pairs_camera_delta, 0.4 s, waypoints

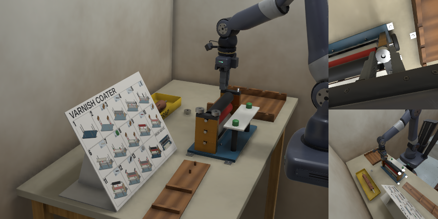R 229 -93 1732, -2 93 37, 44 -32 84, 27. Base. Camera 705, 2 -93 -37

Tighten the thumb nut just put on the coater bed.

position x=+1 y=+0 z=-1 rotation rx=+0.0 ry=+0.0 rz=-0.1 grip=+13 | base forward=+0 left=+0 turn_left=+0.0
